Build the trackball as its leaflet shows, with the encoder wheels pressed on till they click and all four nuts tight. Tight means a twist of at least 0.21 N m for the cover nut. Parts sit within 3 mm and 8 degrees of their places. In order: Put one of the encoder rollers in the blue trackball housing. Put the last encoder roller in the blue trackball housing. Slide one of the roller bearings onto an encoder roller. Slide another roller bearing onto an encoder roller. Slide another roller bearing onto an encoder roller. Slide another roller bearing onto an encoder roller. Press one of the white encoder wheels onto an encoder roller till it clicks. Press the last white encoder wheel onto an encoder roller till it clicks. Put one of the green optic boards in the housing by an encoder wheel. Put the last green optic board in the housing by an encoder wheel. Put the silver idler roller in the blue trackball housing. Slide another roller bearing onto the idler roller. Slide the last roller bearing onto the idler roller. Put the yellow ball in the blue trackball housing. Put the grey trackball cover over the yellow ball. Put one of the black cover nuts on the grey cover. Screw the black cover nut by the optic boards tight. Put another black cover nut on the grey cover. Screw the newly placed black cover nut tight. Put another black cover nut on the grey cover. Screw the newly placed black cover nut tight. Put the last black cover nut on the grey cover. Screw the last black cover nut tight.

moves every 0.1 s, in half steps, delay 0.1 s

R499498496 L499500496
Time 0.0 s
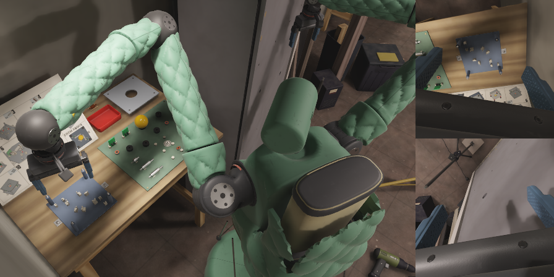C551 R610719564500600500410500456110e717658498 L414695368500600500410500456110e467652479

R507518480498500501500
R523550454495502504500
R535574437492504507500
R538580432488504507500
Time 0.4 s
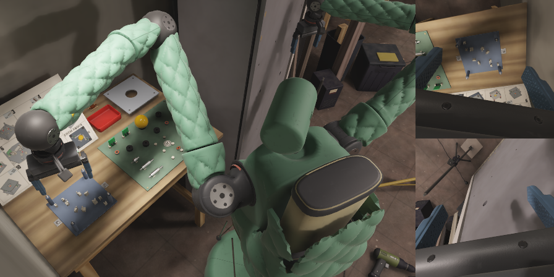C551 R614729557497600496410496457110e726668496 L414696368500600500410500456110e468652479

R522580436487502510500
R499586438487498516500
R482586438487494522500
R476588439484492526500
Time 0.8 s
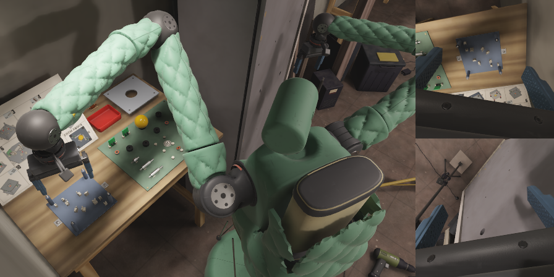C551 R615748544486598487412482457110e737691497 L414695368500600500410500456110e467652479

R473584442483494528500e531648518
R470578445482496526500e522586502 L501498497
R469572448482500526500e512520487
R468574446481502527500e509498484
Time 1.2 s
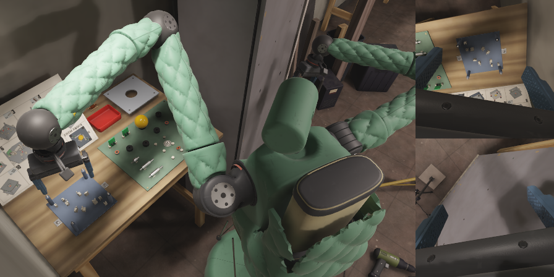C551 R609766533467591474419459459110e742709497 L415695369500600500410499456110e467652479

R466576447479504530500e505508491
R465578449478506530500e503518501
R468578452477508528500
R470576456476510527500
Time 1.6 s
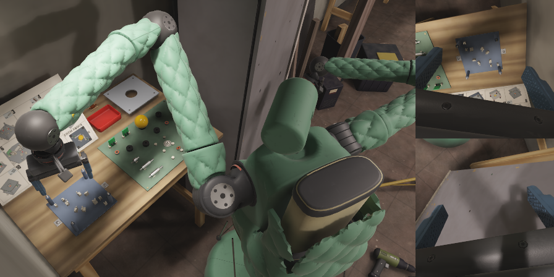C551 R601783522448576462429436470110e743711496 L414695368500600500410500456110e467652479

R470574456475512525500
R470574456474512521500
R470578456472514522500
R468584457471514520500
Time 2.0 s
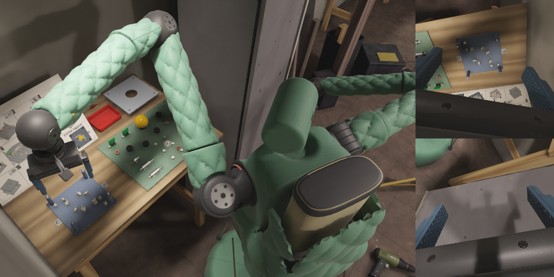C551 R596797514434560455438422488110e743718498 L414695368500600500410500456110e467652479

R471586458472514517500
R469586454472514515500
R468586450471514514500
R467586449472514511500
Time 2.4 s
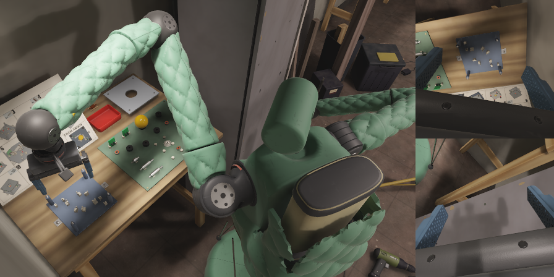C551 R588819504421538451450415515110e741742502 L414695368500600500410500456110e467652479

R468584446473512508500
R467584444474510506500
R466582440476508505500
R466580436476508505500
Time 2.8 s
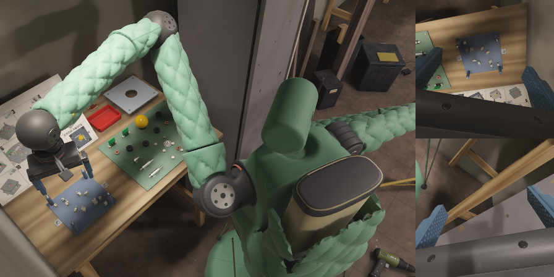C551 R581837492416523452457417535110e738767501 L414695368500600500410500456110e467652479

R466574436475508503500
R463572428477506502500
R463568427479504502500
R462564425479502502500
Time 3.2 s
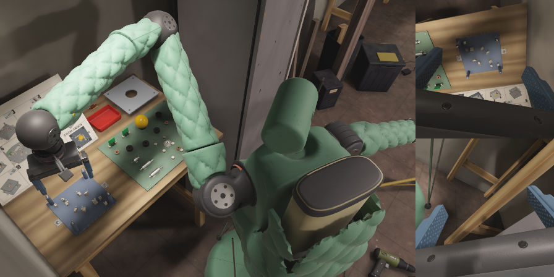C551 R573853477413513452461423551110e733789494 L414695368500600500410500456110e467652479

R457562424479502502500e464592469
R450560423481502501500
R445554425481500501500e454600454
R443550426483498500500e453598445
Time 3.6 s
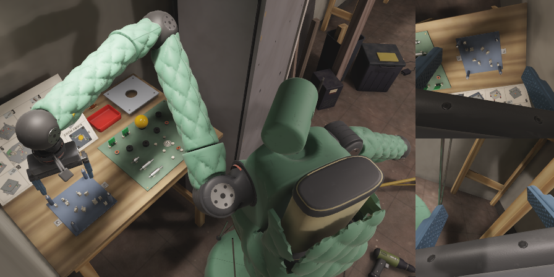C551 R563866462412504452463431562110e724809485 L414695368500600500410500456110e468652480

R447544431485498500500
R470522462491500499500
R492506486
hold
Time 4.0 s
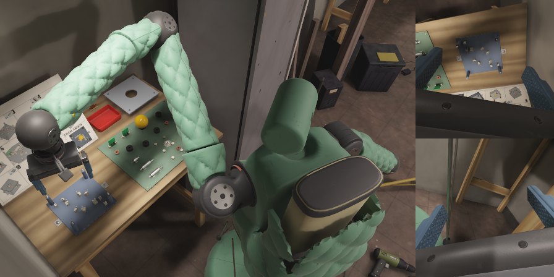C551 R556872452413500451462436567110e718820478 L414695368500600500410500456110e468652480

hold
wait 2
R499496498
hold
R500496500
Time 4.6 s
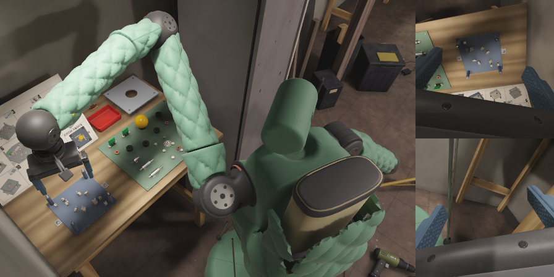C551 R556872452413500451462436567110e719820478 L414695368500600500410500456110e468652480

hold
hold
hold
R499496498 L499498496
R499490498e497494503 L499492496e500498506
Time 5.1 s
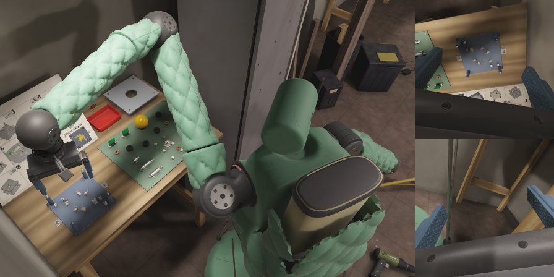C551 R556872452413500451462436567110e719820479 L414695368500600500410500456110e468652480

R499484498e497486503 L499484496e500490506
R499478498e498478501 L499478496e502484506
R499472498e498474501 L500474496e502480506
R499464498e498468501 L501466497e502472506
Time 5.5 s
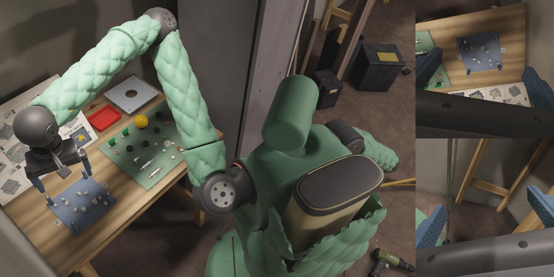C551 R556868452413500451462436567110e719817479 L414692368500600500410500456110e468649480

R500458500e498462501 L499460498e502466506
R499454498e499458503 L499456496e502464506
R499448498e500456504 L499450496e502462506
R499448498e501456504 L499448496e502462506
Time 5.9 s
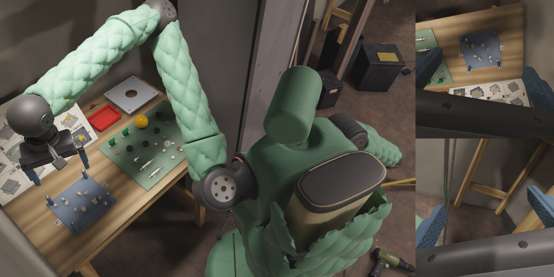C551 R556859452413500451462436567110e719809479 L414683368500600500410500456110e468641480

R500452500e499458503 L499454496e502464506
R500456500e498460501 L499458496e502464506
R499460498e498462501 L499460498e500466506
R499458498e498460501 L499458498e500466506
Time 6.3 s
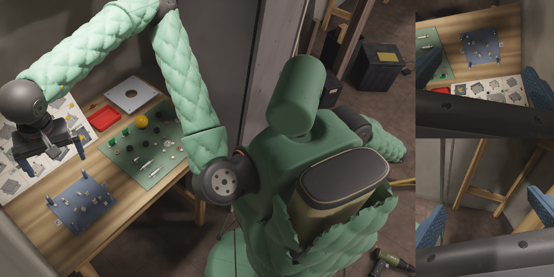C551 R556848452413500451462436567110e719797479 L414672368500600500410500456110e468630479

R499456498e498460501 L499458496e500464506
R499456498e499458503 L499456496e502464506
R499452498e499458503 L499454496e502462506
R499456498e498460501 L499458496e500464506
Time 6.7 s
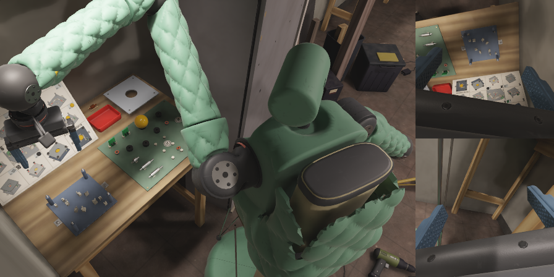C551 R556839452413500451462436567110e719788479 L414662368500600500410500456110e468620479

R499456498e498458501 L499456496e500464506
R499458498e498458501 L499458496e500464506
R499454498e499456503 L500456496e502462506
R499452498e499458503 L500454496e502462506
